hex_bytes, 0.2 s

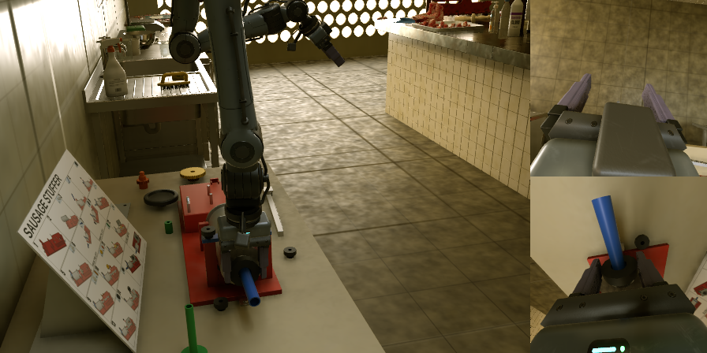R -62 568 928, -3 99 10, -98 -1 -20, 61. L 218 296 1793, 62 77 18, 17 10 -98, 94. Base. Camera 643, -1 37 93, 100 4 0

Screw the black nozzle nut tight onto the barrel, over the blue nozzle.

8088018074EF7E6845854800800800800800800000800800800
